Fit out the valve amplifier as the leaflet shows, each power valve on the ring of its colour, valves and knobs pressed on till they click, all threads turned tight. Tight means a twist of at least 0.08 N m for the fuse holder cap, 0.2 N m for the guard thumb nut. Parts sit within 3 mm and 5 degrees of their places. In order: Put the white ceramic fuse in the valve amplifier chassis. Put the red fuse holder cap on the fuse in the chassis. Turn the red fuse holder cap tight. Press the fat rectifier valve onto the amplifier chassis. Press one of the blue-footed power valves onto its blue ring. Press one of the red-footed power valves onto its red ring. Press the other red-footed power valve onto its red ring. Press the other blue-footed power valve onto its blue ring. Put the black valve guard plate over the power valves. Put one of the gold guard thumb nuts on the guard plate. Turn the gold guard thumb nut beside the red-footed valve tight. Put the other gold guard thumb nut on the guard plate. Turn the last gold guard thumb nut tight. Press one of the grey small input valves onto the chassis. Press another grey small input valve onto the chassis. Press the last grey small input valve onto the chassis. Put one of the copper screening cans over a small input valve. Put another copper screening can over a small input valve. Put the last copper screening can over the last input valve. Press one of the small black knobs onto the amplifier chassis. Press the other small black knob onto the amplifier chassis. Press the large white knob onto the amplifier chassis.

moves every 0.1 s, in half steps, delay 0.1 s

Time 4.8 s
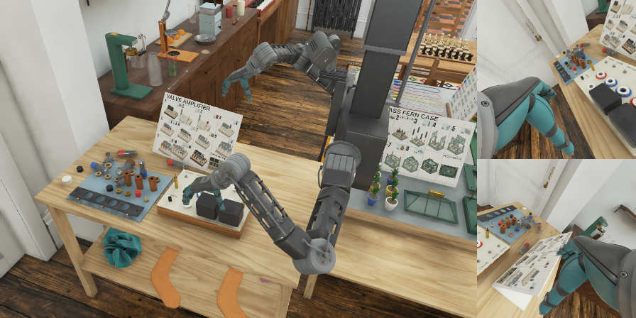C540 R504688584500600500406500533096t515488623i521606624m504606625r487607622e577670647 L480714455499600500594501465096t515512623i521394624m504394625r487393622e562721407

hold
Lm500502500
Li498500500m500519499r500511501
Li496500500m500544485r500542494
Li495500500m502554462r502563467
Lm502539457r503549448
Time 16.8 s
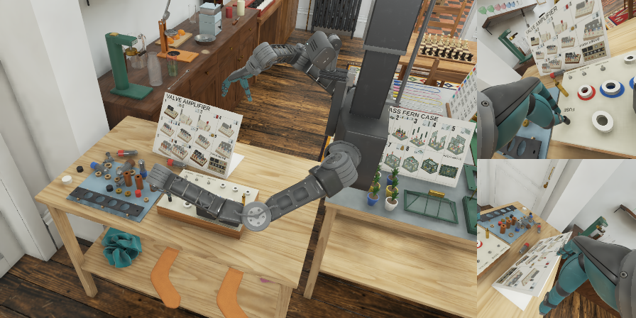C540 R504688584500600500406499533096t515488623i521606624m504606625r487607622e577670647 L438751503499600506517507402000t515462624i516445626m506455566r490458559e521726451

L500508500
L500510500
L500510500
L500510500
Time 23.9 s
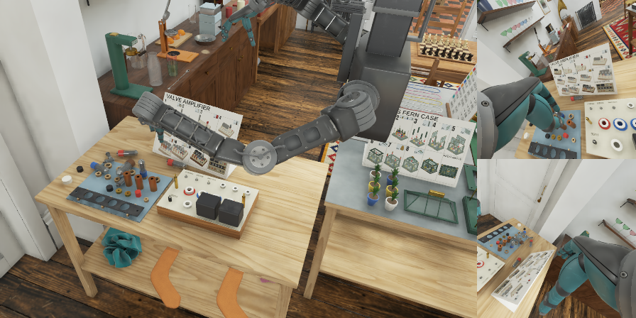C540 R504627584500600500406500533096t515488623i521606624m504606625r487607622e577611646 L438682503499600506517506402004t515467624i516439625m507457574r490460566e520664452

R500456500e500458500 L500458500e500458500
R500458500e500458500 L500460500e500458500
R500458500e500458500 L500456500e500458500
R500460500e500458500 L500458500e500458500
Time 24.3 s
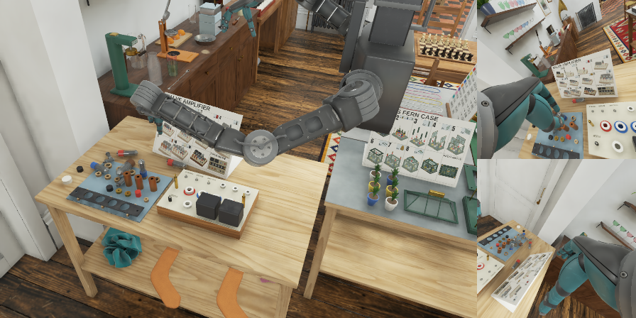C540 R504618583500600500406499533096t515488623i521606624m504606625r487607622e577602646 L438674504499600506517506402004t515467624i516439625m507457574r490460566e520656452

R500458500e500458500 L500458500e500458500
R500458500e500458500 L500460500e500458500
R500462500e501460502 L500462500e500460500
R500468500e499464503 L500468500e502462499
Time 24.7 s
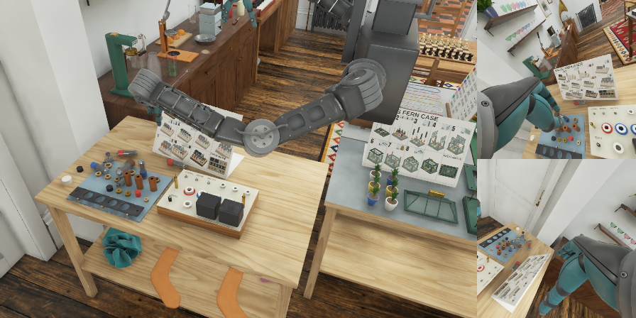C540 R504609584500600500406499533096t515488623i521606624m504606625r487607622e577593646 L438665503499600506517507402004t515467624i516439625m507457574r490460566e520647452

R500476500e499470503 L500476500e502468499
R500484500e501480502 L500484500e502480499
R500492500 L500492500
hold
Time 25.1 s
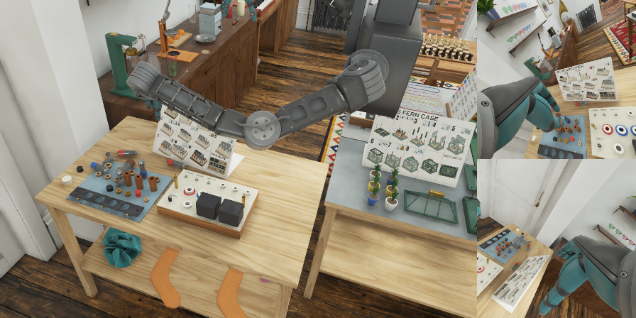C540 R504605584500600500406500533096t515488623i521606624m504606625r487607622e577587647 L438661503499600506517506402004t515467624i516439625m507457574r490460566e520640451

L500496500
hold
hold
hold
B501500502
